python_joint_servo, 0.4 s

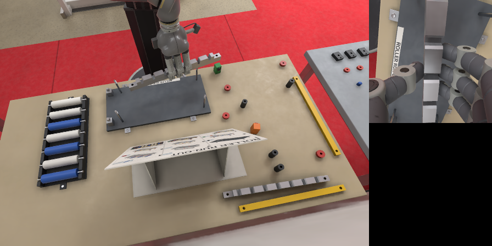R joints -66 30 -38 123 24 39 -36, 445 246 1013, 5 3 -100, 87 48 6, 14, tips 0 -19 175, 30 18 177, 0 18 177, -30 18 177. Torso joints 879. Base. Camera 954 355 1594, -44 -8 -90, -11 99 -3
arm.servo_j([-1.151, 0.523, -0.668, 2.152, 0.423, 0.677, -0.624])
arm.gripper.move(0.014)
arm.move_thumb(0.000, -0.019, 0.175)
arm.move_index(0.030, 0.018, 0.177)
arm.move_middle(0.000, 0.018, 0.177)
arm.move_ring(-0.030, 0.018, 0.177)
torso.move(0.879)
base.move(0.000, 0.000, 0.000)

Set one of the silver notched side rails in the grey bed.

arm.servo_j([-1.027, 0.505, -0.685, 2.279, 0.542, 0.571, -0.648])
arm.gripper.move(0.000)
arm.move_thumb(0.000, 0.002, 0.166)
arm.move_index(0.030, 0.007, 0.173)
arm.move_middle(0.000, 0.007, 0.173)
arm.move_ring(-0.030, 0.007, 0.173)
torso.move(0.880)
